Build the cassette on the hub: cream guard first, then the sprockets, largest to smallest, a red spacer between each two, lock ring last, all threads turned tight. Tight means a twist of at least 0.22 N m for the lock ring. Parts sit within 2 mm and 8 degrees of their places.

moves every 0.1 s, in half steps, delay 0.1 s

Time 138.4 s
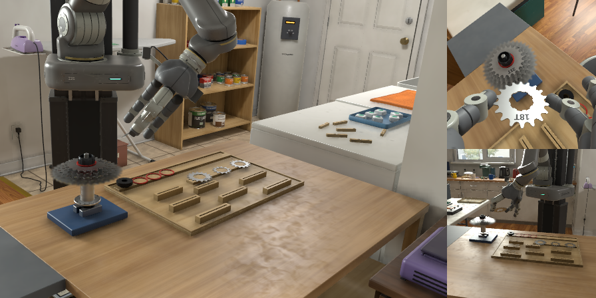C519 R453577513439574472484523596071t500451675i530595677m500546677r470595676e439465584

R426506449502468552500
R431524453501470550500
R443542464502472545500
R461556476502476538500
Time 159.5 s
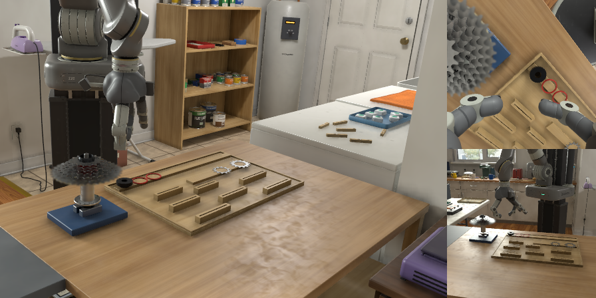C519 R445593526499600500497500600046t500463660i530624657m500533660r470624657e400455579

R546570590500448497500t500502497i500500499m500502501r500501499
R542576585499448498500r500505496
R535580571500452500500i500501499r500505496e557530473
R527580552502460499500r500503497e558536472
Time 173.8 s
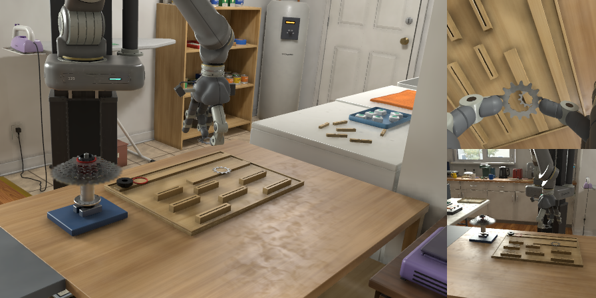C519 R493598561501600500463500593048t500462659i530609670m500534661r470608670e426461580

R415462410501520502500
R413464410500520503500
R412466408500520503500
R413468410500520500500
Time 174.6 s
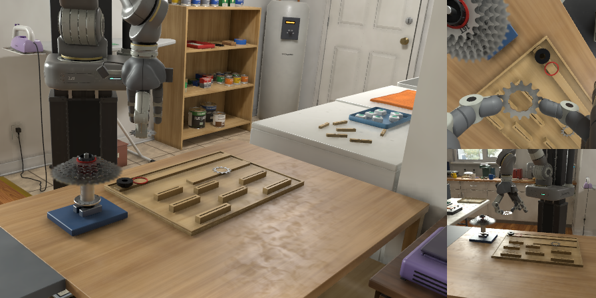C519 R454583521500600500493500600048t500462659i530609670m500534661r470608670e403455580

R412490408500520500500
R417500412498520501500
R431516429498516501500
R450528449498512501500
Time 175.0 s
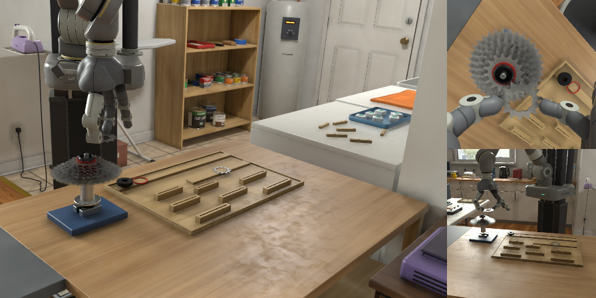C519 R437582504500600501506499600048t500462659i530609670m500534661r470608670e395458574

R473528472
R493522490
hold
hold
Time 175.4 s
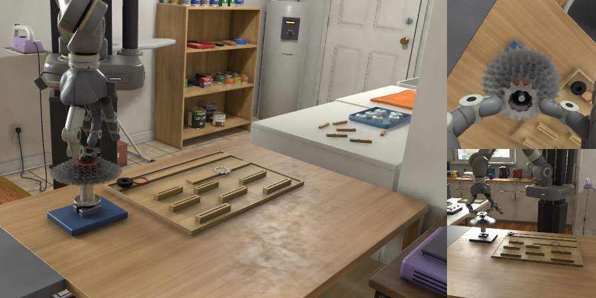C519 R430588496500600501511499599048t500462659i530609670m500534661r470608670e393463568

R498500501
hold
R500500500500502500500
hold
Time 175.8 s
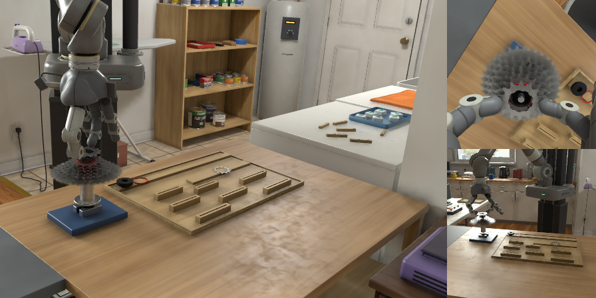C519 R430588496500600500511500599048t500462659i530609670m500534661r470608670e393463568

hold
R501502502
R501504502
R501508502498502501500
R500510500
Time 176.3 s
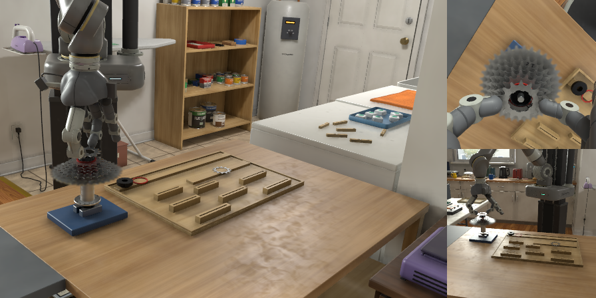C519 R430588497500600500512500599048t500462659i530609670m500534661r470608670e393463568

R500512500
R498510501
R498506501
R500504500
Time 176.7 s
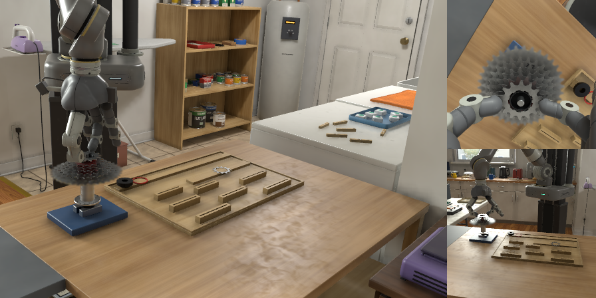C519 R430591497499600500513500599048t500462659i530609670m500534661r470608670e394463568

hold
hold
hold
Ri500502498m500494498r500501499
R500500500t500502501i500505496m500498502r500508494
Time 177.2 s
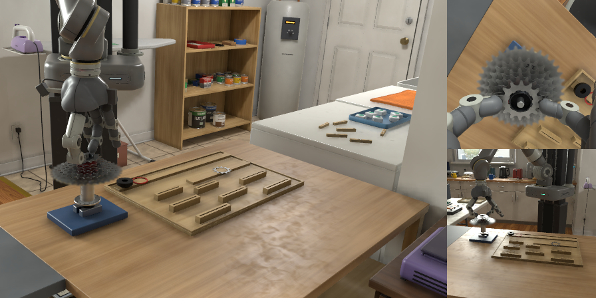C519 R430591497499600500513500599048t500462659i530609670m500534661r470608670e394464567

Rt500498505i500514489m500503505r500510492
R500498500t500497506i500515489m500505506r500512491
R500494500t500496504m500506504r500511491
R500492500t500498502i500505496r500508493
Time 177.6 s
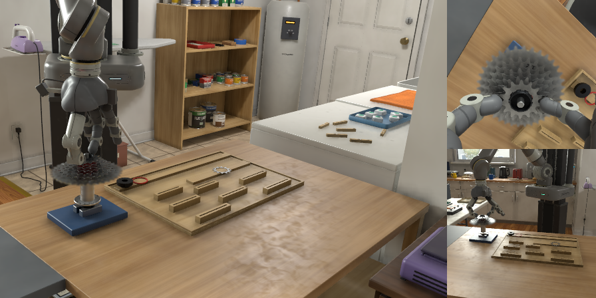C519 R430591497499600500513500599052t500461663i530616665m500536665r470617664e394464567

R500494500i500505495m500501500
hold
hold
Ri500503497
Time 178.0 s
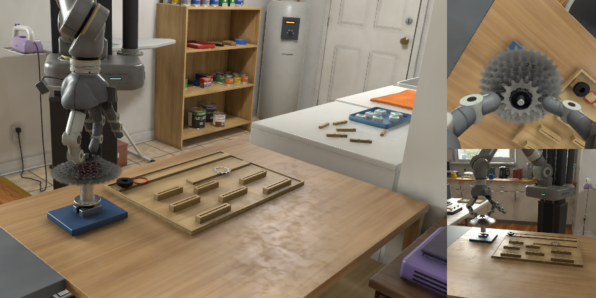C519 R430590497499600500513501599057t500459665i530621660m500539667r470624657e394463568

Ri500503497
Ri500503497
R501494504t500504494i500505496m500495493
R503482508500496500500t500505493
R510476525500490500500m500496495
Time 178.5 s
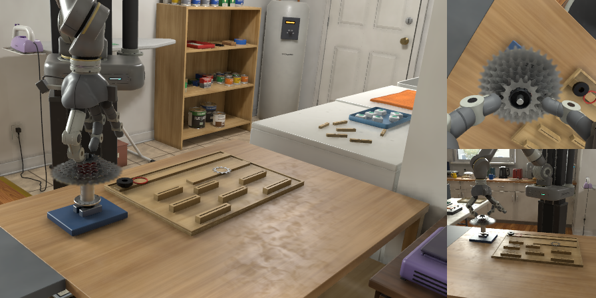C519 R431589497499600500512500599052t500461662i530620661m500536663r470624657e394463568

R522478553502480499500t500502498m500501500
R535496578502472499500t500499504i500501499m500497500r500498502
R543524597500466500500t500498502i500502498m500499499r500501500
R546548604500464500500t500499502m500499499r500500501
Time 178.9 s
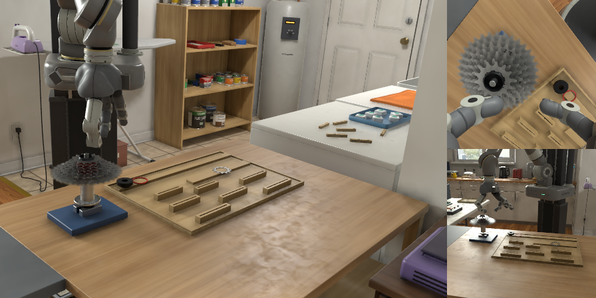C519 R436587510500600500495500600047t500463660i530622659m500534661r470624657e394458575

R545562603502462499500t500501499i500503497r500501500
R543572597502462499500t500502498
R539580590500464500500i500504497
R534588581500466500500
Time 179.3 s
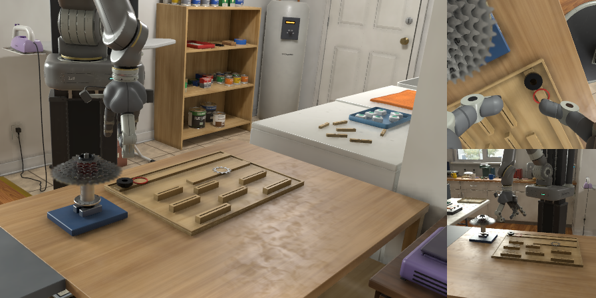C519 R446601532500600500467500594046t500464659i530622660m500533660r470624657e398456577

R529590565502468499500i500502498e552534466
R519582545502474499500
R510564525500484500500
R504542509500494500500
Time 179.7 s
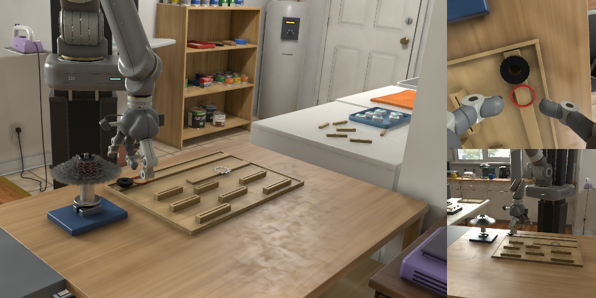C519 R451620545500600500447500585045t500465658i530625657m500533660r470625657e409463570

R500522503
R499508498
hold
hold
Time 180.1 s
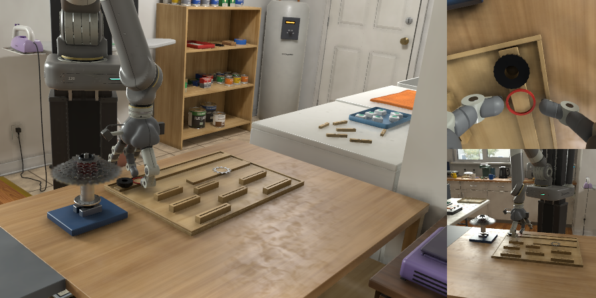C519 R452624545500600500446500584045t500465658i530625657m500533660r470625657e413467567

hold
Rt500506500m500492500
Rt500510500m500488500
Rt500512500m500488500
Rt500502499m500499499
Rt500502498i500496504m500497498r500496504
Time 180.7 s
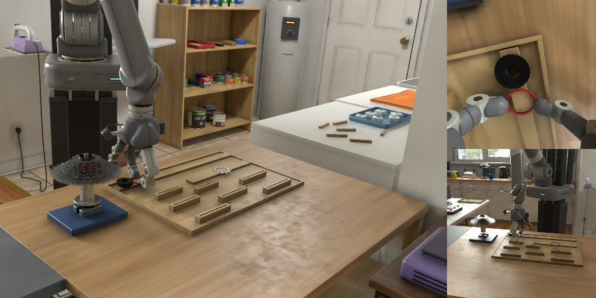C519 R452624545500600500446500584032t500471659i530625657m500526661r470625657e413467567

Ri500493506m500496497r500493506
Rt500503498i500493506m500495498r500493506
R500496500t500503499i500492506r500492506
R500486500i500492506r500492506
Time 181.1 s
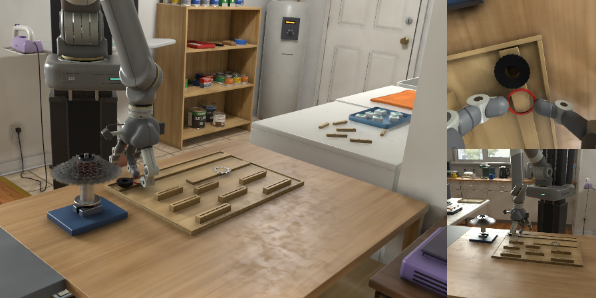C519 R452624545500600500446500584032t500471658i530620661m500526660r470620661e413467567

R499472498500502500500i500493505r500492506
R492452489500508500500i500493504r500493505
R487432475500518500500
R479418456500526500500i500495503r500498501
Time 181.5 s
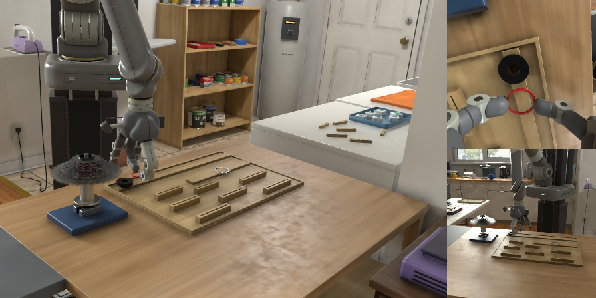C519 R451618544500600500449500586032t500471658i530610668m500526660r470610668e409463570

R473414436502532499500i500496503r500499500
R468416422502534499500r500499501
R463422416501536502500r500497501
R461430410501536502500
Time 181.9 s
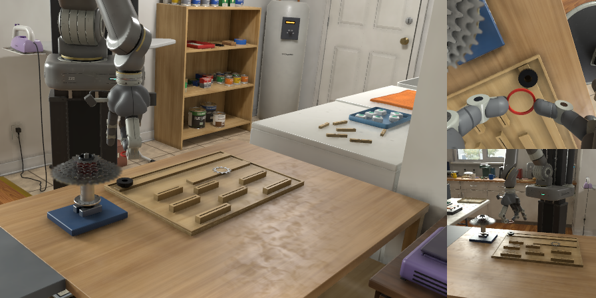C519 R445600531500600500469500595032t500471658i530605671m500526660r470608670e399456577

R460436404500536500500r500499500
R457448403500536500500i500500499r500499501
R456464402500536500500
R462490414500532500500
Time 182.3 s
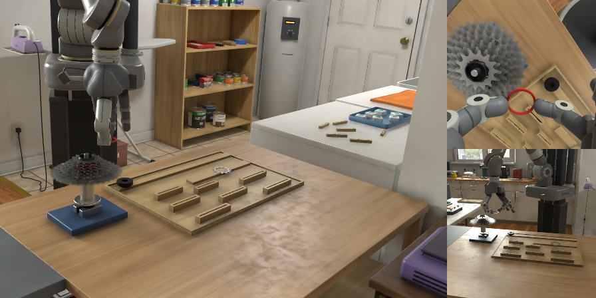C519 R437586511500600500496500600032t500471658i530604672m500526660r470606671e394456577

R471516437498524501500
R484526463498514501500
R494522485498506501500
R499514498
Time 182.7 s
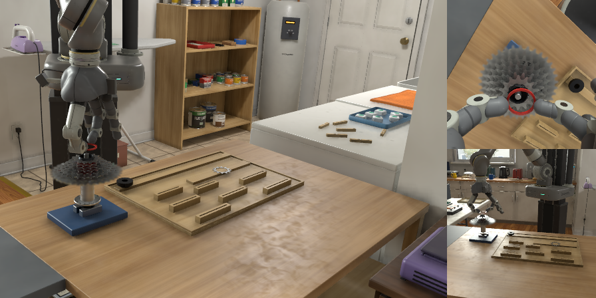C519 R430587497500600501515499599032t500471658i530604671m500526660r470604672e393462569

hold
hold
hold
R502502499
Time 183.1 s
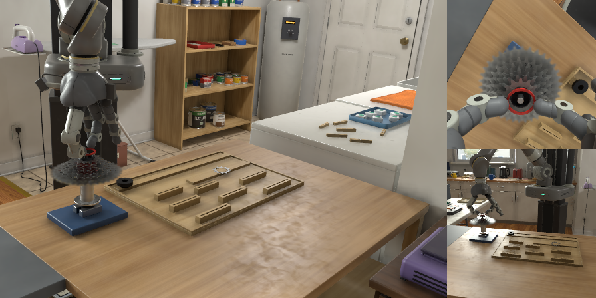C519 R430589497500600500515500599032t500471658i530604671m500526660r470604672e393463568

R502502499502500499500
R502506499
R500510500502500499500
R500510500
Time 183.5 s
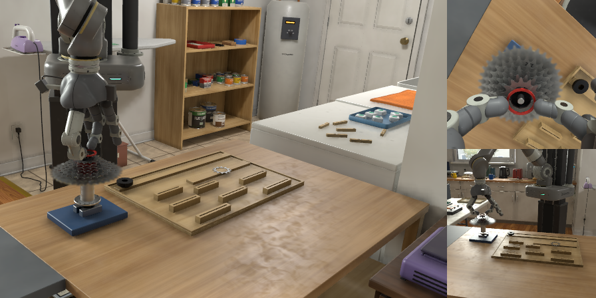C519 R431590497500600501515499599032t500471658i530604671m500526660r470604672e393463568

R500506500
R500504500
hold
hold
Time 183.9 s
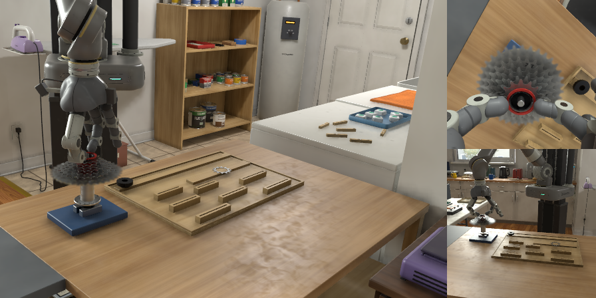C519 R431591497500600501515499599032t500471658i530604671m500526660r470604672e393464567

hold
Rt500501499m500498499
R500502500t500499500m500499500
Rt500498500m500502500
Rt500497500m500503500
R502490503t500496500m500505500
R507480507500498500500t500495500i500510494m500506500r500510494
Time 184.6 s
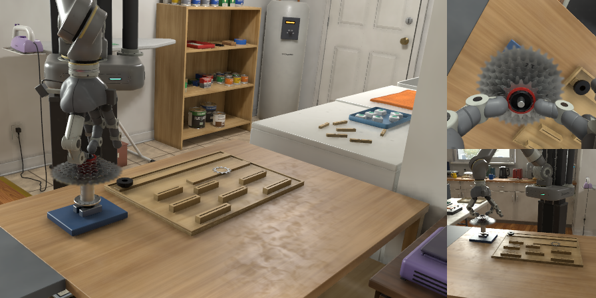C519 R431591497500600501515499599035t500469658i530604671m500528660r470604672e393464566

R523468523500490500500i500515490r500515490
R543464543500482500500i500516489
R563476566500476500500i500511492r500507494
R578492580500472500500i500507495r500505495
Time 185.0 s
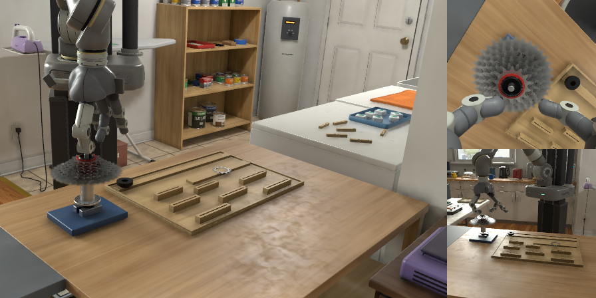C519 R436585502501600501508499600045t500465658i530617663m500533660r470617664e394460571

R586508584500470500500r500505496
R587516586500470500500i500501499r500510492
R585522587500470500500r500509492
R585526587500470500500i500502498r500504496
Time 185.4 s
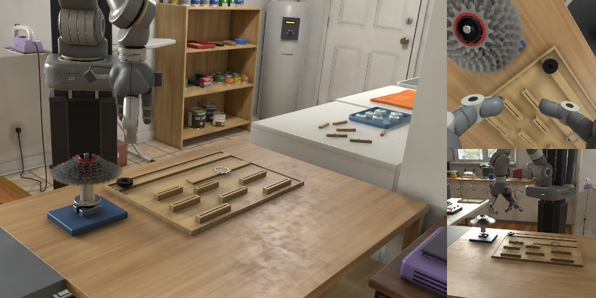C519 R454586520500600501486499599046t500465658i530623658m500534660r470620661e401457577

R584530585500470500500r500501499
R584532585502470499500
R583534584502470499500e552512501
R583536584499470498500
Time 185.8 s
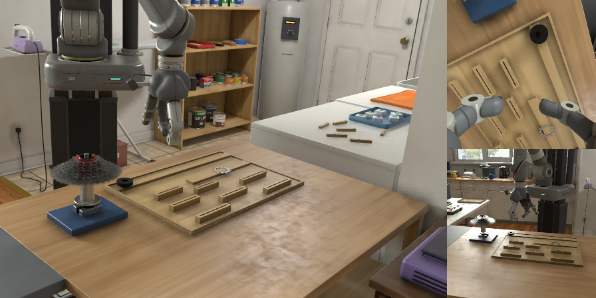C519 R472593539500600501464499593046t500465658i530622659m500534660r470625657e410458577

R581540585499470498500
R579542582500472500500i500503497
R578548577500470500500
R575556577500470497500
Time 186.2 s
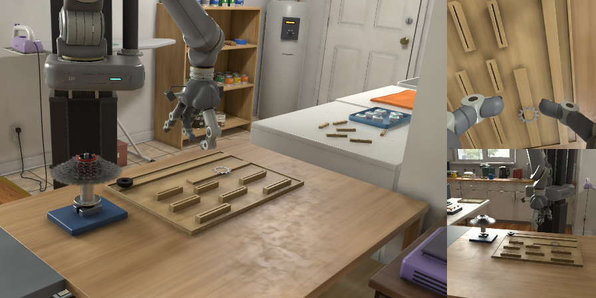C519 R490601557499600500444500583046t500465658i530622659m500534660r470625657e424462577

R563562566500474497500
R549562549499478498500
R528550529499486498500
R514532512499492498500
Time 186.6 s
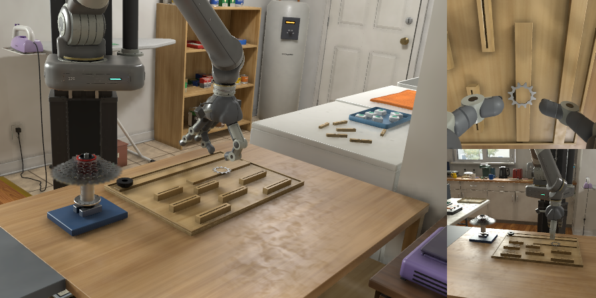C519 R504615571500600500428500570046t500465658i530622659m500534660r470625657e439472576

R502514503
R500502500502500499500
hold
hold
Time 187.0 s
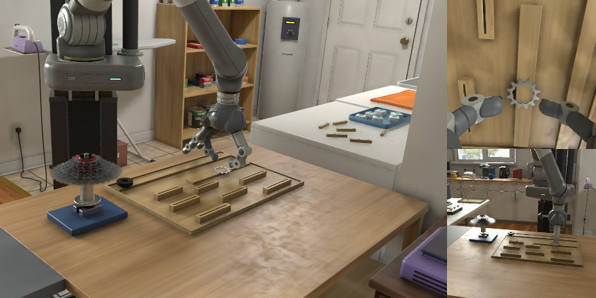C519 R506619573500600500426500567046t500465658i530622659m500534660r470625657e442475575

R498502501t500497502m500502502
R498504501
R498508501t500498502
R496512501
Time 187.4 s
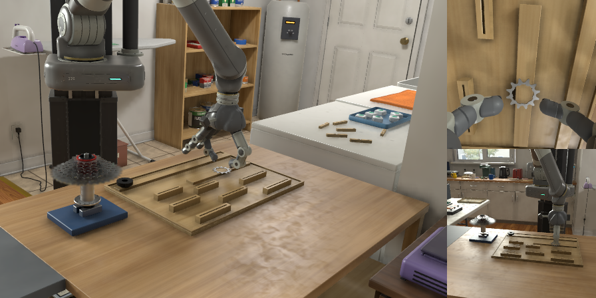C519 R506619573500600500426500567049t500463659i530622659m500535661r470625657e442475575

R497516502500502500500
R498518501
R500514500
R499510498
